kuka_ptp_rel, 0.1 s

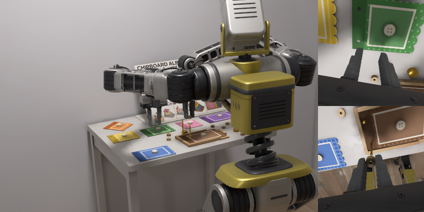R joints 106 -1 -104 96 -75 75 -95, 338 85 126, 0 0 -100, 14 -99 0, 17. L joints 88 35 -98 83 -91 81 -132, 508 180 58, 0 0 -100, 0 -100 0, 29. Torso joints 331. Base. Camera -1177 674 653, 92 -28 -29, -31 -95 -5

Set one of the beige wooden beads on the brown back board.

R: PTP_REL {A1 -0.45, A2 -0.14, A3 -0.51, A4 0.18, A5 -0.56, A6 -0.53, A7 0.33}
R: GRIP(8.6)
